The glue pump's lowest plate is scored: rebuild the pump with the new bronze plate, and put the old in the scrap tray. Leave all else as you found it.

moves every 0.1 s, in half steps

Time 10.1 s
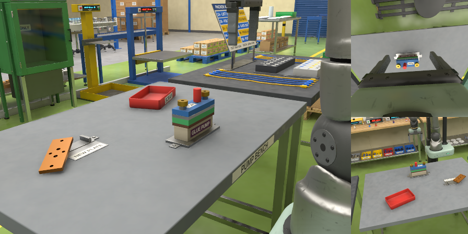C519 R542527458500600500445500417110e559456370

R500500500500500500460
R492508507500512500460
R478518521500528500460
R462532537500548500472
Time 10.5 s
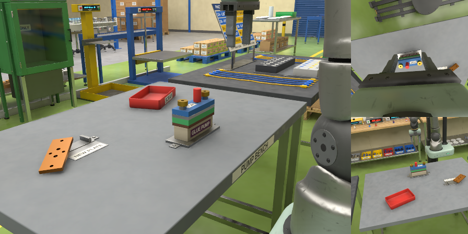C519 R538530461500600500432500426050e558457372

R448546550500570500500
R440554559500582500500
R436554560500584500500
R438554560500584500500
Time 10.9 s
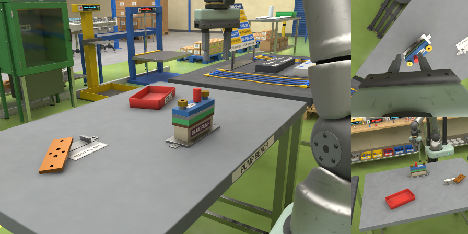C519 R525542474500600499402500479046e550462387

R438554560500584500500
R438554560502584499500
R438552558503582501500
R449544547503570501500
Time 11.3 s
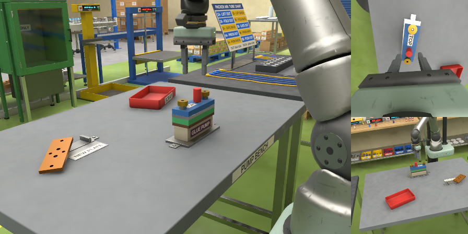C519 R511554487500600500409500541046e538472402

R466532535500550500500
R481516519500528500500
R492506507
R498498501503502501500
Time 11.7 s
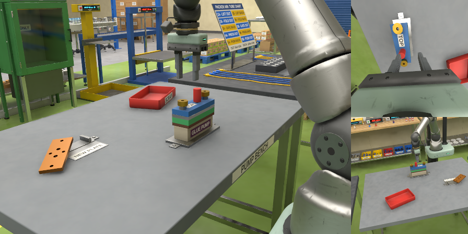C519 R508557491500600499418501557046e533477407

R500498500
R500500500500500500496
R514500497
R533500493
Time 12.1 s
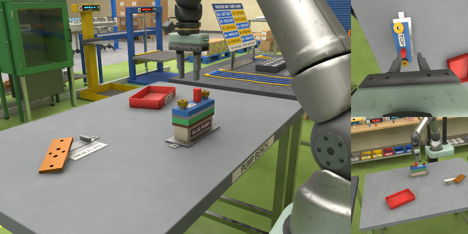C519 R510557490500600500418500557042e534476406

R537520491
R527554493
R516566497
R506554500
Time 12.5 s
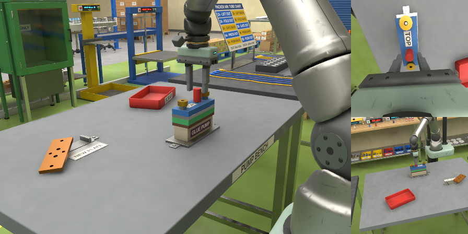C519 R515568489500600500418500557042e536476407

R500534500
hold
R500502500
hold
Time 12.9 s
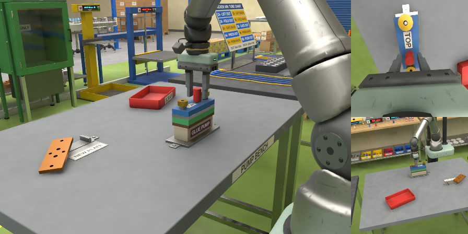C519 R515571489500600500418500557042e535477408

R500500500500500500460
R500498500500500500460
R500500500500500500460
R500500500
hold
R500496500
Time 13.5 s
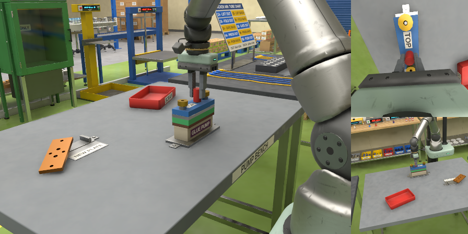C519 R515571489500600500418500557023e535477408

R500488500
R500480500
R500472500
R500462500
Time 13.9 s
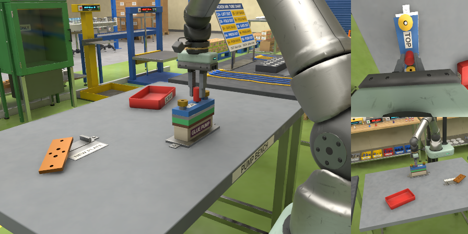C519 R515569489500600499418501557023e535477408

R500454500
R500470500
R500496500500500500500
hold
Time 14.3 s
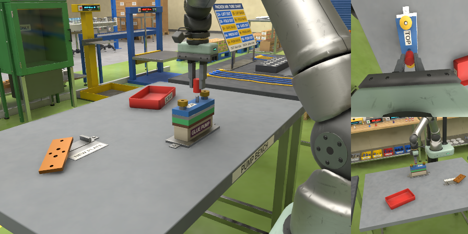C519 R515564489500600500418500557023e536475406

hold
hold
hold
R513492502500504500500
R530486507500510500500
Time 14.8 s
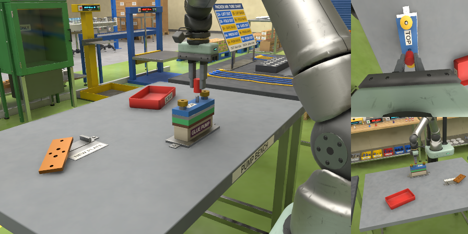C519 R516563489500600500418500558023e536475406

R557496512500516500500
R577514515500522500500
R586532517500524500500
R586544517500524500500
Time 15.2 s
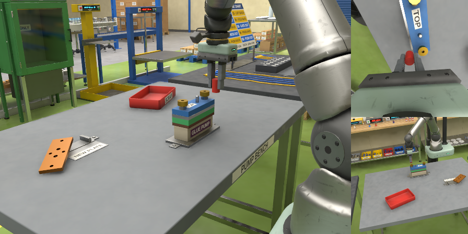C519 R532566492500600500428500570023e541475408

R578556517500524500500
R573564515500526500500
R562574512500526500500
R549580508500524500500
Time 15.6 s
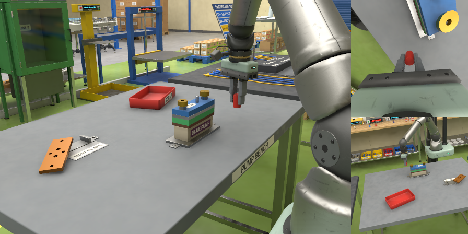C519 R548580495500600500443500582023e544479415

R532580506500522500500
R517570505502520499500
R505550502
R502530499500504500500
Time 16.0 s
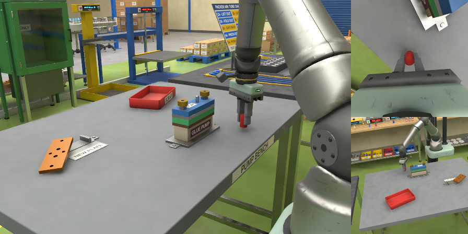C519 R553595496500600501455499589023e544486421

R499514498
hold
hold
R500500500
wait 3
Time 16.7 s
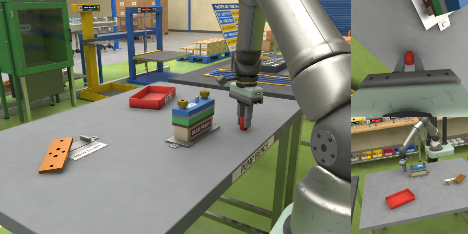C519 R553597496500600500456500590023e544486422

R500500500500500500519
hold
hold
hold
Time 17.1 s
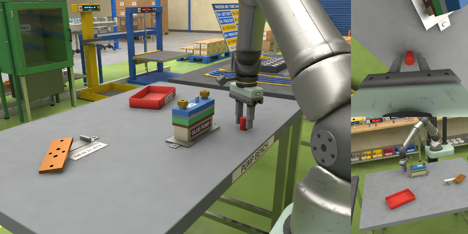C519 R553597496500600500456500590042e544486422

R500492500500502500500
R498476501500508500500
R490456501500522500500
R473436501499548498500
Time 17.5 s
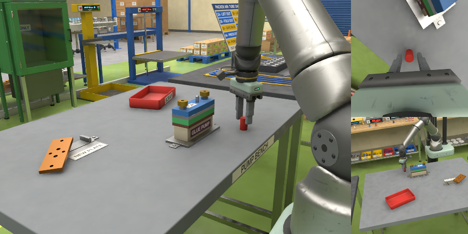C519 R552591496500600500463499593042e543484420

R458426502499568498500
R444428503500576500500
R436434503500578500500
R429438503500578500500
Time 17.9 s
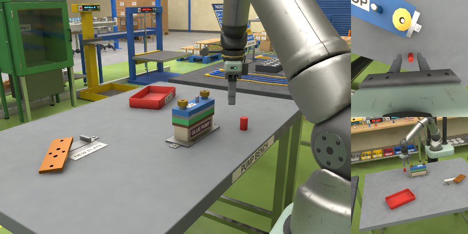C519 R540575497500600500519500598042e534482413

R427446504500576500500
R427456504500572500500
R434472504500564500500
R455500503500546500500
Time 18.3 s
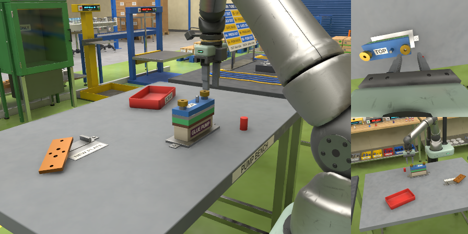C519 R524566498500600500567500574042e525483410

R477522502500526500500
R492532501500512500500
R498530501
R500516500
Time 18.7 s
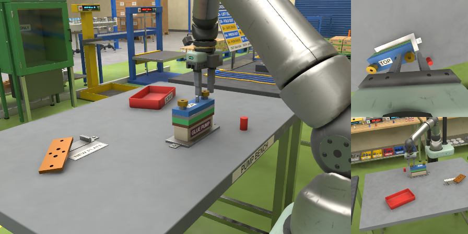C519 R521571498501600500576500565042e522486411

hold
hold
hold
R500500500500498500460
R500500500500500500460
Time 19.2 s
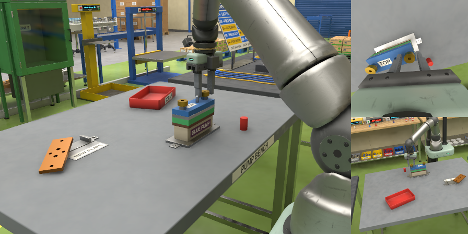C519 R521572498500600500575500566040e522486411

R500500500500500500460
R500500500
R500500500500496500500
R500500500500486500500
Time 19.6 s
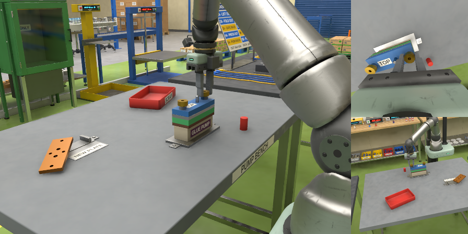C519 R521572498501600500575500566028e522486412

R500500500500462500500
R500500500500424500500
R500500500500398500500
R500500500500388500500
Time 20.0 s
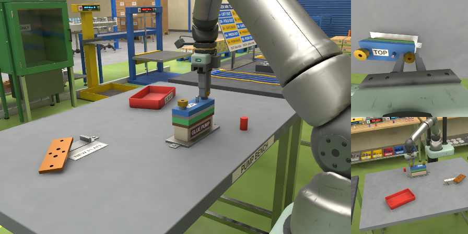C519 R521572498500600500532500595028e526484412

R500500500500388500500
R500500500500388500500
R500500500498388501500
R500500500498386501500
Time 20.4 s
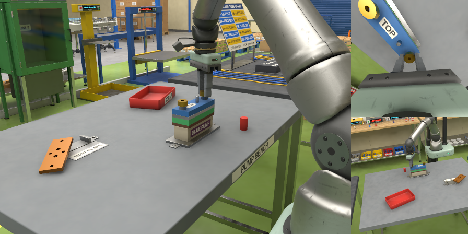C519 R521572498500600501448500585028e532482413

R500500500500386500500
R500500500500388500500
R500500500500388500500
R500500500500386500500
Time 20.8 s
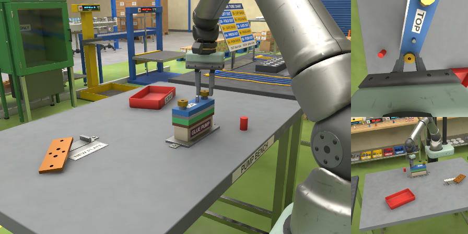C519 R521572498500600501401500515028e539481415

R500500500500386500500
R500500500499388498500
R500500500499388498500
R500500500500388500500
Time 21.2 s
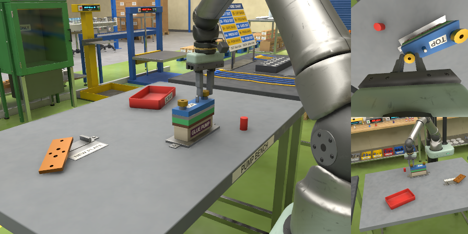C519 R521572498500600500425500434028e545481416

R500500500500386500500
R500500500500386500500
R500500500500388500500
R500500500500388500500
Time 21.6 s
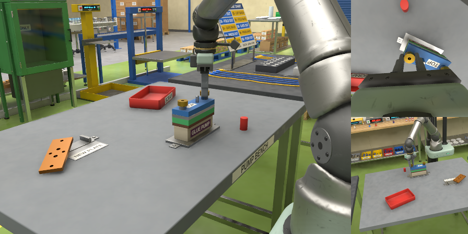C519 R521572498500600500502500400028e550481418

R500500500500388500500
R500500500500386500500
R500500500500386500500
R500500500500388500500
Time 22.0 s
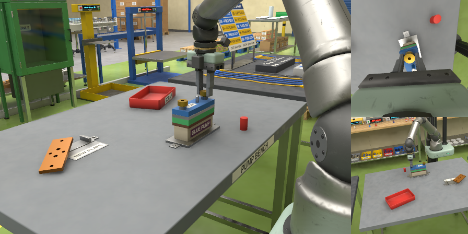C519 R521571498500600500578500437028e556482420

R500500500500406500500e529508511
R500500500500450500500
R500500500500486500500
hold
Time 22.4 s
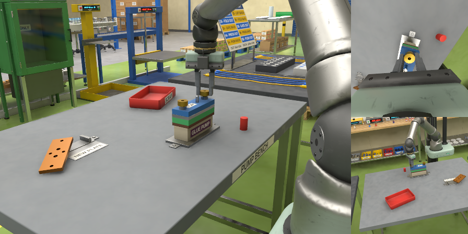C519 R521571498500600500597500476028e560483422

hold
R500500500500512500510
R500500500500530500509
R500500500500564500500
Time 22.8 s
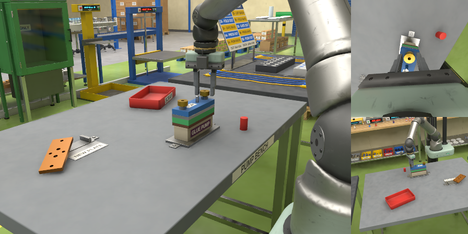C519 R521571498500600500594500466037e559483422

R500500500500596500500
R498500501500608500500
R500500500500610500500
R500500500500612500500
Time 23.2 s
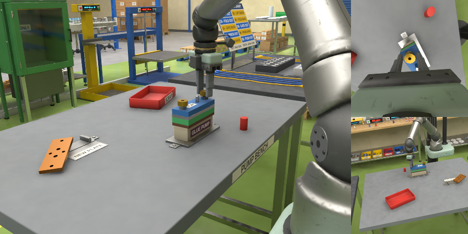C519 R521572498499600500542500409037e554482420

R500500500499612498500
R500500500499612498500
R500500500500612500500
R502500499500612500500
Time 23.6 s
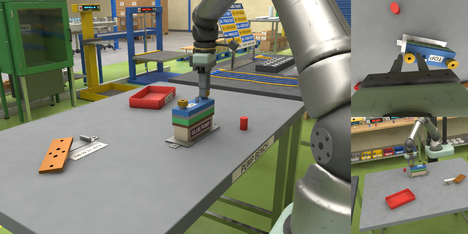C519 R521572498500600500458500409037e548481418

R500500500500612500500
R500500500500612500500
R500500500500612500500
R500500500500612500500
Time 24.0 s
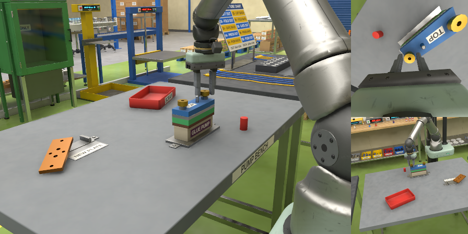C519 R521572498500600500404500473037e542481416

R500500500500610500500
R500500500500610500500
R500500500500612500500
R500500500500612500500
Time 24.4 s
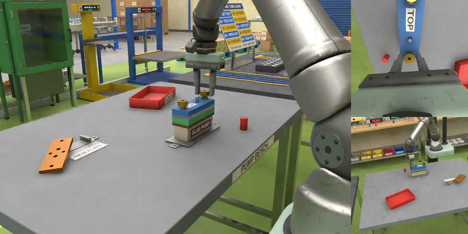C519 R521571498500600500417499555037e535481414

R500500500500612500500
R500502500500612500500
R500500500500612500500
R500500500500612500500
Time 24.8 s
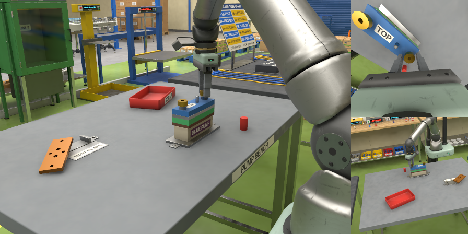C519 R521571498500600500488500599037e529483413

R500500500500612500500
R500500500500610500500
R500500500500600500463
hold
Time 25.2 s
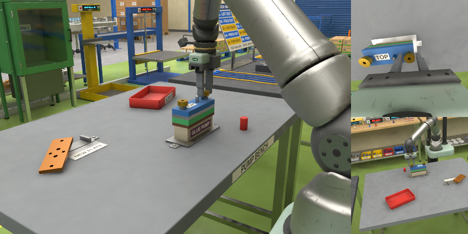C519 R521571498500600500565500576029e523486412

R500500500500494500500
R500500500500440500500
R500500500500404500500
R500500500500390500500
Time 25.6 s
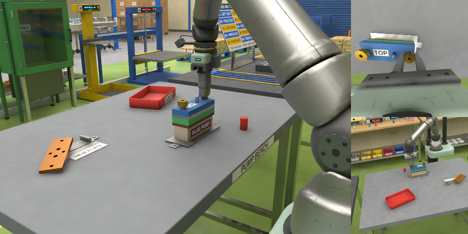C519 R521571498500600500533500594028e525484412

R500500500500386500500
R500500500500386500500
R500500500500386500500
R500500500500386500500
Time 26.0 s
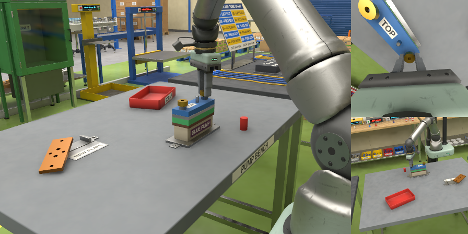C519 R521571498500600500449500586028e532482413

R500500500500388500500
R500500500500386500500
R500500500500386500500
R500500500500386500500
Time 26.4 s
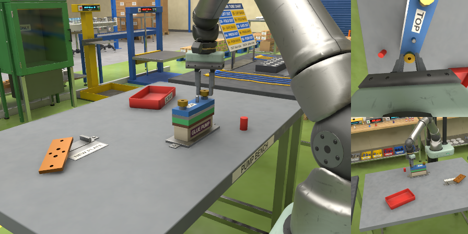C519 R521571498500600501401500516028e538481415

R500500500500388500500
R500500500500388500500
R500500500499386498500
R500500500499386498500
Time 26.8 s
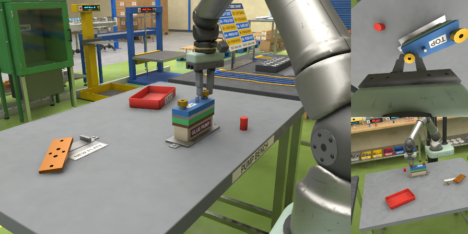C519 R521571498500600500425500434028e544481416

R500500500500386500500e534502512
R500500500500386500500
R500500500500388500500
R500500500500388500500
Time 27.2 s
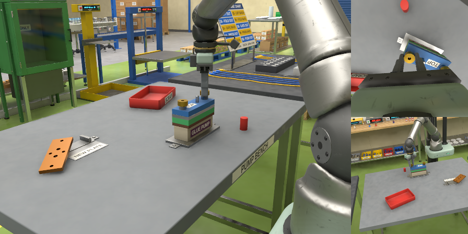C519 R521571498500600500502500400028e551481418

R500500500500386500500
R500500500500386500500
R500500500498386501500
R500500500498388501500
